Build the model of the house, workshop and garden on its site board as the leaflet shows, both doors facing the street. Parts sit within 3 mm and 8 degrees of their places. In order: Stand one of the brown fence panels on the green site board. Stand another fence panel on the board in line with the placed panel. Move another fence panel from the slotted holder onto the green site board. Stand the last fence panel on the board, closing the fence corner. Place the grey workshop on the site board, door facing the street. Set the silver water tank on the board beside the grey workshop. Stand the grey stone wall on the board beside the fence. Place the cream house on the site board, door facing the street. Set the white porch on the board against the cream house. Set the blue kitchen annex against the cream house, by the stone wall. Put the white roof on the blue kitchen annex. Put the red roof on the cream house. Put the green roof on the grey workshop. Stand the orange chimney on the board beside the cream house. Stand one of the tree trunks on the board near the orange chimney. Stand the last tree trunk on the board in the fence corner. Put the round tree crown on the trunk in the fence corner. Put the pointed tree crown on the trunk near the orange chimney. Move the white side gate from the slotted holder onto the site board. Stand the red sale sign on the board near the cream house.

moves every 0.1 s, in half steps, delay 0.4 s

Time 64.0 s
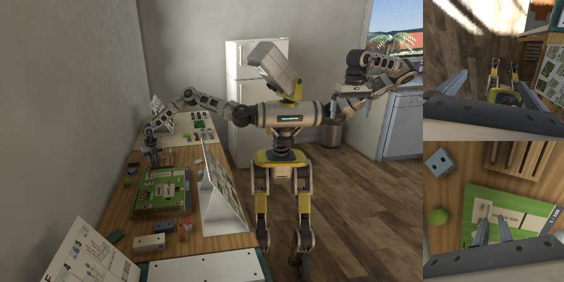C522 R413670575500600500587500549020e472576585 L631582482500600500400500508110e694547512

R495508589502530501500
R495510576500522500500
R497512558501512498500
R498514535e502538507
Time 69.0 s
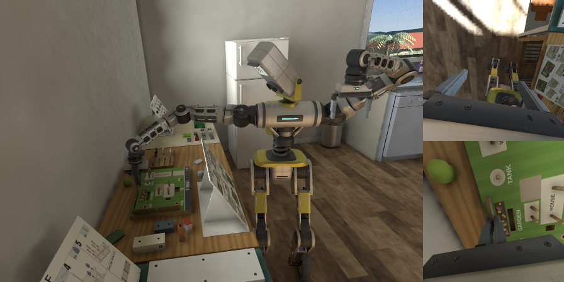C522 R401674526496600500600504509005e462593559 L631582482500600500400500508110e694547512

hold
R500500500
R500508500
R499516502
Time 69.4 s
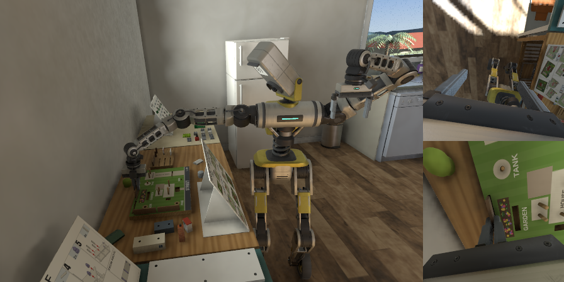C522 R399677524495600499599505509005e461596556 L631582482500600500400500508110e694547512

R499518502
R500516500
R501512498
R500512500
R500508500
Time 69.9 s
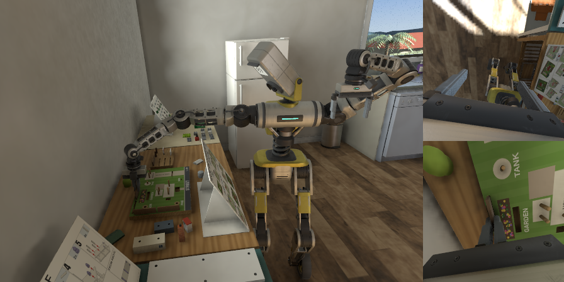C522 R399679524495600500599505509005e461597555 L631582482500600500400500508110e694547512

R500506500
hold
hold
hold
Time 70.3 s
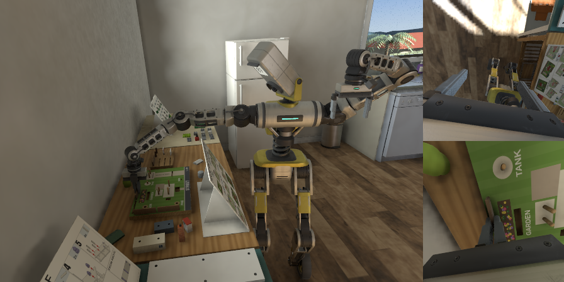C522 R399682524495600499599505509005e461599554 L631582482500600500400500508110e694547512

R500500500500500500511
hold
hold
hold
R500492500
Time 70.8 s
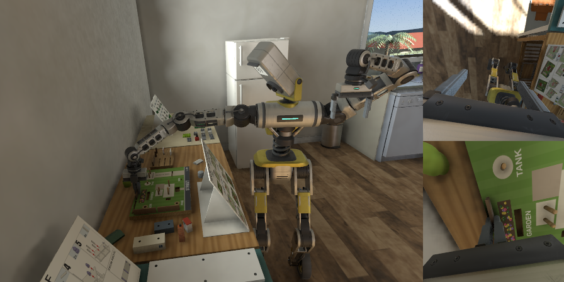C522 R399683524495600499599505509005e461599553 L631582482500600500400500508110e694547512

R500476500
R499458508
R500442523502500501500
R503446554506500500500
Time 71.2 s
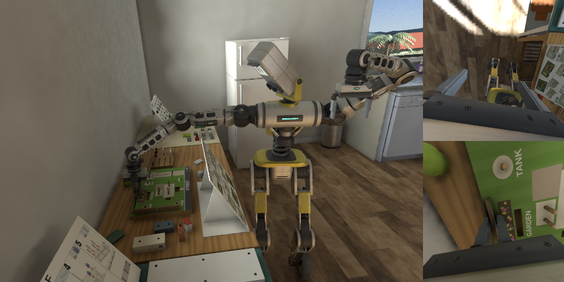C522 R399683524495600500599505509016e461599553 L631582482500600500400500508110e694547512

R504464586509500499500e511464555
R503482607511500499500e511472555
R503492613513500498500e513472543
R505496614515500499503e512472534
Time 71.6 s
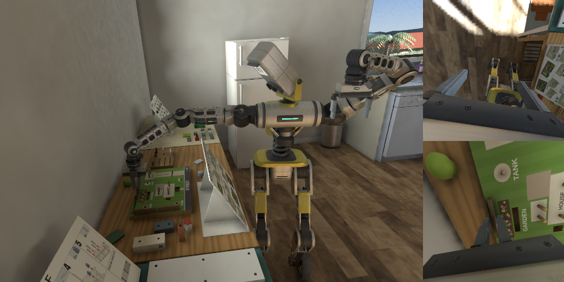C522 R399674526495600500599505509016e461594558 L631582482500600500400500508110e694547512

R505498614515500499500e510480531
R503500615513500498500e513486530
R503502613513500498500e512492527
R503502613515500499500
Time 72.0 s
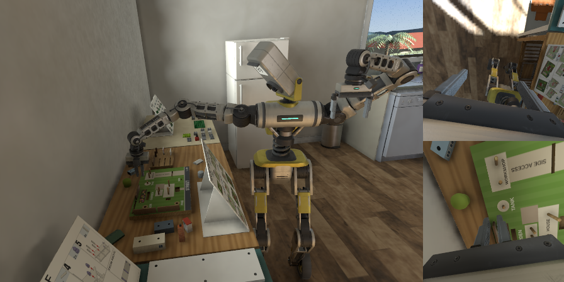C522 R400669547495600508599504509016e464587569 L631582483500600500400500508110e694547512

R503502613515502501500
R503504613515500501503
R504506611515500499500
R503508602513500498500
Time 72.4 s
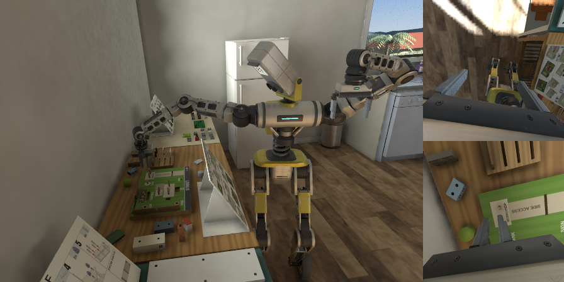C522 R401669572496598519599502510019e466584576 L631582482500600500400500508110e694547512

R503512588509500499500e506528519
R503514565506500500500
R501514540
R500510519
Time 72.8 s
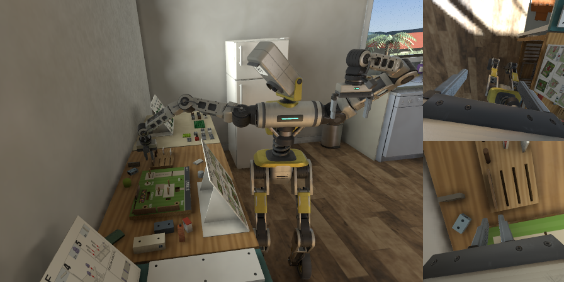C522 R402670597496596529600501510022e468584579 L631582482500600500400500508110e694547512

R500506506
hold
hold
R499512497
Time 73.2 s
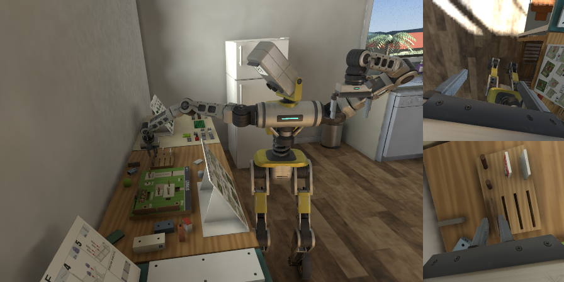C522 R402673612497594533600500510022e468590582 L631582482500600500400500508110e694547512

R499524497
R498528499e499528502
R499524502e501526504
R502520501e501522503 Le497502501
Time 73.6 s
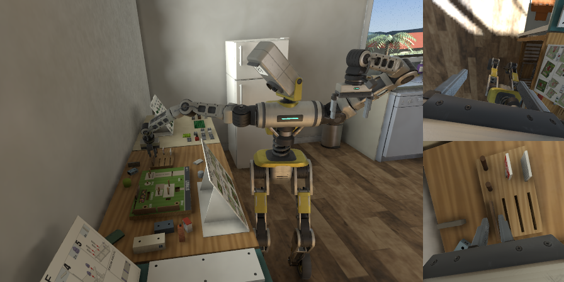C522 R402674612497594534600500510022e468591582 L631582482500600500400500508110e694547512

R500514500e501518503
R500510500e501512503
Re501506503
R500502500
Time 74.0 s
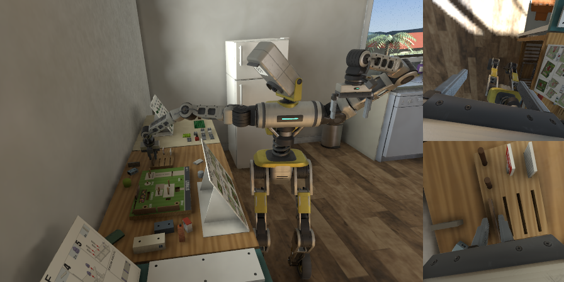C522 R402679612497594534600500510022e468596582 L631582482500600500400500508110e694547512

hold
hold
R500500500500500500478
hold
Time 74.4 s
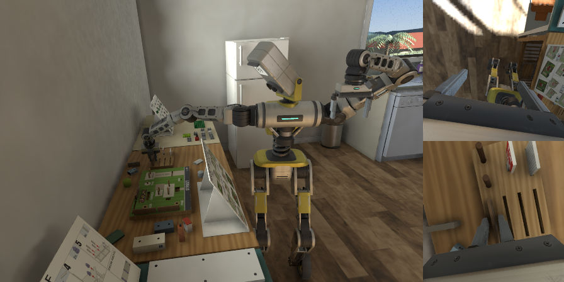C522 R402681612497594534600500510022e468599583 L631582482500600500400500508110e694546512

hold
R500502500
hold
hold
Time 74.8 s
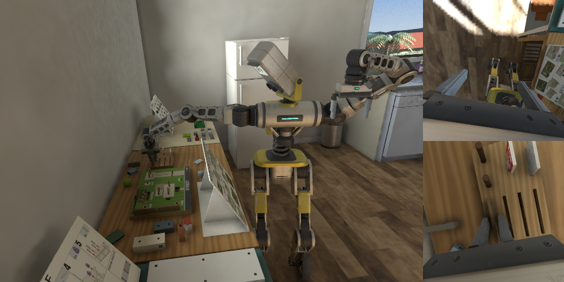C522 R402682612497594534600500510007e469599583 L631582482500600500400500508110e694546512

R500484500e502492511
R499466497e507474517
R500448487500492500500e511450517
R501440473500482500500e512436519
R497448461500472500500
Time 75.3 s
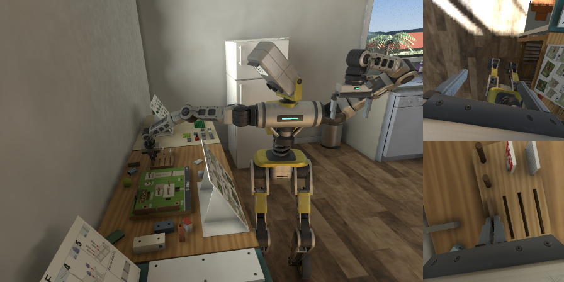C522 R402681612497594534600500510005e468599583 L631582482500600500400500508110e694546512

R496466456500464500500
R497480454501460498500
R497484454501462498500
R497486454500462500500
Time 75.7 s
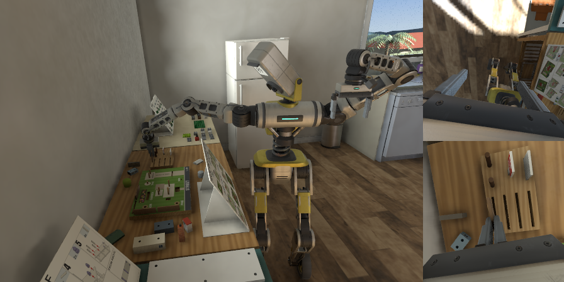C522 R402670608494594534598500519005e471590587 L631582482500600500400500508110e694547512

R497488454500462500500
R497490454498462499500
R497490453498462499500
R497492453500460500500
